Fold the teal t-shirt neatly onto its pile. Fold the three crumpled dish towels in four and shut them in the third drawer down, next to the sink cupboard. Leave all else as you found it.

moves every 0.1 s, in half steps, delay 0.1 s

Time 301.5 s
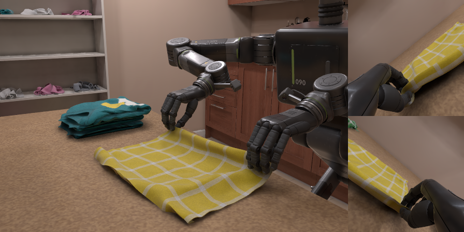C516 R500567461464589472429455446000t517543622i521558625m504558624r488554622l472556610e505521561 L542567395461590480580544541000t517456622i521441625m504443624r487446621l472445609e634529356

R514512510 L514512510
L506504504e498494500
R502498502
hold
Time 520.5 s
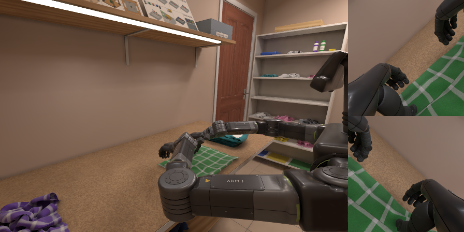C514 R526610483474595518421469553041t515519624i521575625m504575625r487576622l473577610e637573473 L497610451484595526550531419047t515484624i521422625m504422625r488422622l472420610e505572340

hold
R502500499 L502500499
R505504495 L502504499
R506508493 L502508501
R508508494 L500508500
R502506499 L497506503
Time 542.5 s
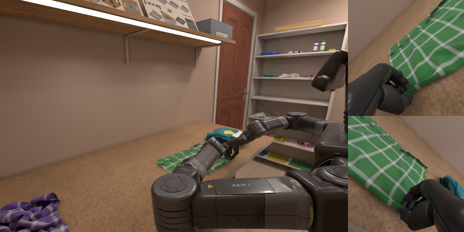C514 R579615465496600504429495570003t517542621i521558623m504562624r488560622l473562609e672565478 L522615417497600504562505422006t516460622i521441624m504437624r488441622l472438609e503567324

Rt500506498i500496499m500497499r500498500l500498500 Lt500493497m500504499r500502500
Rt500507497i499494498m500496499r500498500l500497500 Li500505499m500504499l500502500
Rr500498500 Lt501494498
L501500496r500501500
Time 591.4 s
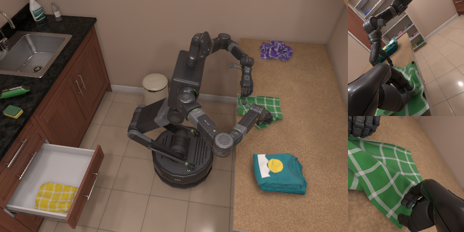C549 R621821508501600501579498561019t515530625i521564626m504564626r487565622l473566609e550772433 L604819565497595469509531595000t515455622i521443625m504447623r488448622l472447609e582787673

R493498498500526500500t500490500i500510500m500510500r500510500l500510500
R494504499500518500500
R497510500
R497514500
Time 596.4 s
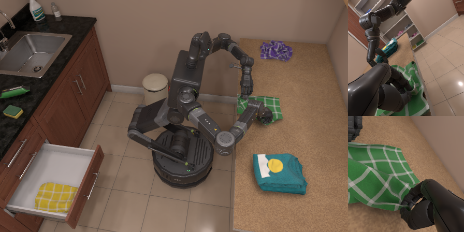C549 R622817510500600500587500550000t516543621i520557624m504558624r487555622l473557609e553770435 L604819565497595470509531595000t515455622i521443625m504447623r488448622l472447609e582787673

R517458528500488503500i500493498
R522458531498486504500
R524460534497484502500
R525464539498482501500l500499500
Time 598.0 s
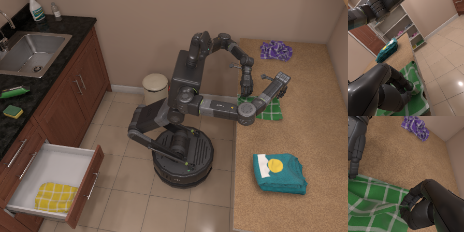C549 R646803544493599487546515588000t516543621i521557624m504558624r487555622l473556609e584763476 L604819565497595470509531595000t515455622i521443625m504447623r488448622l472447609e581787673

R518524529494484499500
R515526526494486499500
R513528526496488501500
R513528523496490501500
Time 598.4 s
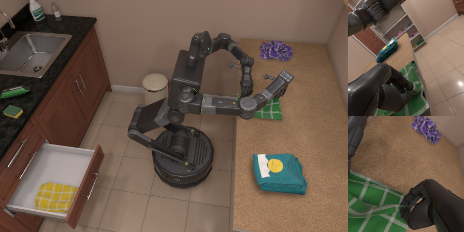C549 R650809550493598483536519591000t516543621i521557624m504558624r487555622l473556609e588766488 L604819565497595469509531595000t515455622i521443625m504447623r488448622l472447609e581787673

R512530521496490501500
R511532520496490501500
R508528517496492501500
R503514510497494500500
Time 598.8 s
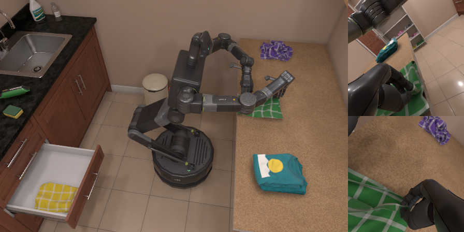C549 R654817555493597478527523594000t517543621i521557624m504558624r487555622l473556609e589769499 L604819565497595469509531595000t515455622i521443625m504447623r488448622l472447609e582787673

R500504503499498498500
hold
hold
hold
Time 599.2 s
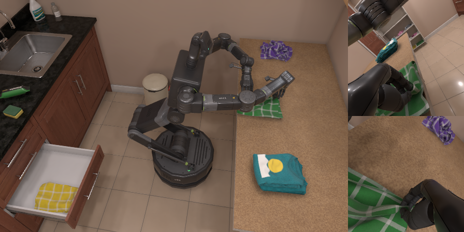C549 R655819557494597477525524594000t517543621i521557624m504558624r487555622l473556609e589770503 L604819565497595469509531595000t515455622i521443625m504447623r488448622l472447609e582787673

hold
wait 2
R499498498 L497500502497500500500
R500498500 L496500508
R501500504 L494502512496500501500
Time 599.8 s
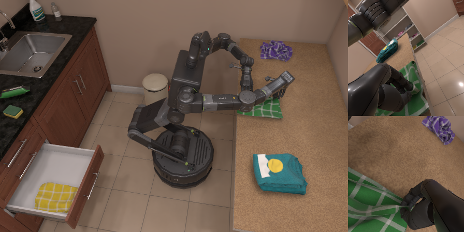C549 R655819557494597477525524594000t517543621i521557624m504558624r487555622l473556609e589770503 L604820566497595468509532594000t515455622i521443625m504447623r488448622l472447609e581787674

R501500504 L493502513496500501500
R502502503 L492502516493500501500
R504500502 L492502516493500501500t502491497
R502500503 L494504515494500499500
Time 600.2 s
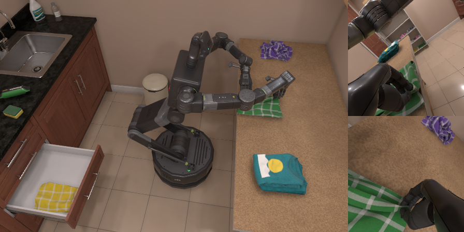C549 R656820558494597477525524594000t517543621i521557624m504558624r487555622l473556609e589770506 L603820569496593464509536593000t515455622i521443625m504447623r488448622l472447609e577787677

R500500503 L494504515496500501500
R501500502 L494502512496500501500i499510497m500501500
R501500502 L495500509496500501500
Lr500501500
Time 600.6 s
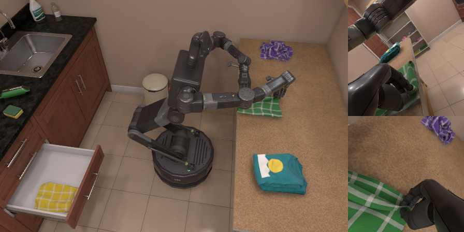C549 R657820559494597477525524594000t517543621i521557624m504558624r487555622l473556609e589770509 L602821572496592461509540591000t515455622i521443625m504447624r488448622l472447609e573788680

Lt502490496i500510497m500502500l500501500
hold
L497498500i499511496r500501500
Ll500501500
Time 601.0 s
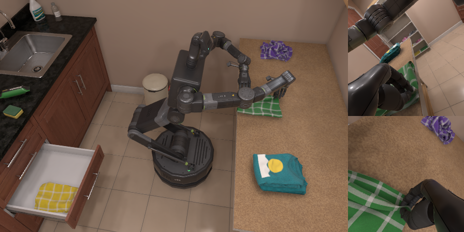C549 R657821559494597477525524594000t517543621i521557624m504558624r487555622l473556609e589770510 L602821572496592460509540591000t515453621i521446625m504447624r488449622l472448609e572787681

Lm501502499r500501500
Lt502492497
R495498497
Li500509497
hold
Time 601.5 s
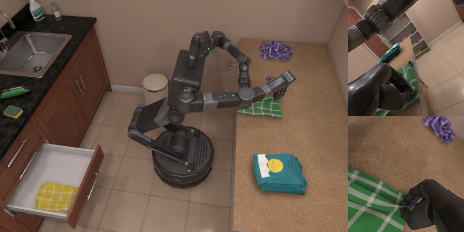C549 R657820559494597477525524594000t517543621i521557624m504558624r487555622l473556609e589770509 L602821573496592460509540591000t514453621i521446625m505447624r488450622l472448609e572787681

hold
L499498498m500503499r500501500l500501500
hold
R498498501503500500500 L497498500t502497499i499505498m500500499r500498500l500498500
R498498504506500498500t500507498 L497496502t501506501i499499499m500496500r500493500l500494500
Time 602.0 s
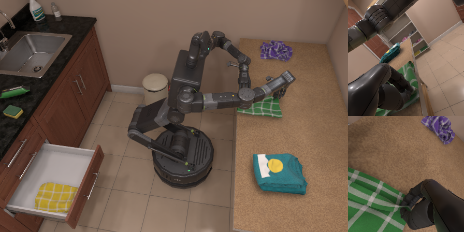C549 R657821559494597477525524594000t517543621i521557624m504558624r487555622l473556609e589770509 L602821573496592460509540591000t515453622i522446625m504448624r488451622l472449609e572787681

R498498507508500497500t500503499i500496499m500499500r500501500l500502500 L499496506t500512503i500495500m500493501r500490500l500491500
R498498507509500498500t499495502i500501500m500502501r500506500l500506500 L499496506t500510502i500497500m500496501r500493500l500494500
R498500507509500498500t498488503i500506501m500505501r500508499l499509500 L498496504t500510502i500494501m500494501r500493500l500493500
R499500506509500498500i500505501m500504501r500506500l500506500 L498496504t500504500i500497500m500498500r500497500l500496500
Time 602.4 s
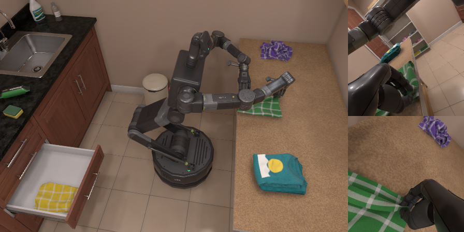C549 R657821561495598482525518595003t516540622i521558625m504559625r487558622l473560609e589771508 L602821574496592460509540591006t515463624i521442625m504442625r488442622l472441609e571787681

R499500506509500498500t499489502i500508501m500506501r500507500l500507500 L498496504t500507500i500494500m500494500r500494500l500493500
R497500510510500497500t500496500i500502500m500502500r500502500l500502500 L499496506t500502500i500498500m500498500r500498500l500498500
R497500510510500497500t500494500i500506500m500506500r500506500l500506500 L499496506t500506500i500494500m500494500r500494500l500494500
R498498507510500497500t500499500i500501500m500501500r500501500l500501500e501504489 L498498504t500503500i500498500m500498500r500498500l500497500
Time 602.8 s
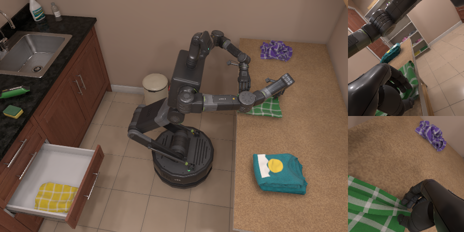C549 R658821563497599488525512596021t515529625i521565626m504565625r487565622l472567610e589773505 L602821575496592460509540591017t515469624i521437625m504437625r488436622l472434609e570786682

R496500508510500497500t500494500i500506500m500506500r500506500l500506500 L498498504t500506500i500494500m500494500r500494500l500494500
R497500510510500497500t500498500i500501500m500501500r500502500l500502500 L498496504t500502500i500498500m500498500r500498500l500498500
R497498515512500496500t500495500i500504500m500504500r500505500l500504500 L499490506502500499500t500504500i500496500m500496500r500496500l500496500
R498498520513500497500t501498500i500501500m500501500r500502500l500501500e499506498 L501488507504500499500l500498500
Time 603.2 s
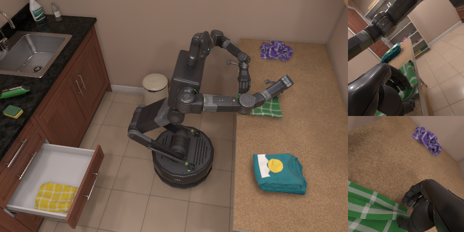C549 R658822566499600496526504597030t514525624i521569626m504569625r487570622l472572610e589775502 L602820576496592460509540591027t515474624i521432625m504432625r488431622l472429609e569786683

R497498522515500496500t501497500i500503500m500503500r500503500l500503500e500506500 L501486507507500499500l500498500
R499496524515500496500 L502488509507500499500t500502500i500499500m500498500r500498500l500499500
R497498522515500496500t500498500i500502500m500502500 L502488509506500498500i500499500r500499500l500499500
R496496521512500496500t500498500i500502500m500502500r500501500l500502500 L501486507506500501500t500502500i500498500m500498500r500498500l500498500
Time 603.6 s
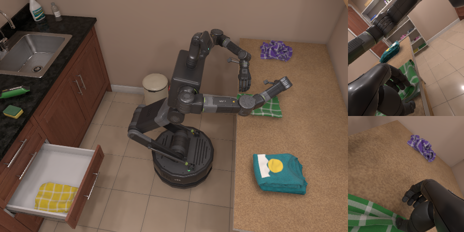C549 R658822572502600507526492596036t515522624i521572626m504572625r487573622l473575610e589777501 L603818579496593464509536593033t514477624i521429625m504429625r488428622l472427609e569784683

R493484511508504497500e501496489 L501480504506496501500
R492470499503508500500t500498500r500502500e502480480 L501474502507490499500t501503500i500498500m500498500r500498500l500497500
R489462493500510500500t500499500 L500470500506490498500l500498500
R489460493500510500500t500499500i500501500m500501500l500501500 L500472497506490498500t500503500i500498500m500498500r500498500l500498500
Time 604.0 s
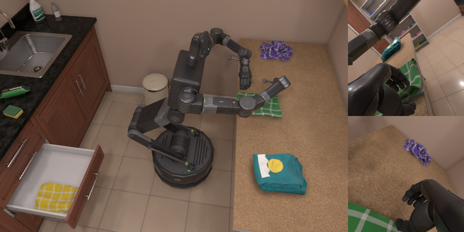C549 R657818574504599512529488595039t515520624i521574626m504574625r487575622l473577610e589776498 L604814580498595468505532595038t515479624i521427625m504427625r488426622l472424609e569782684

R489460493500508500500t500499500 L502472499507488499500
R491464495500508500500 L502474499506490501500
R495478497 L500482500503494500500
hold
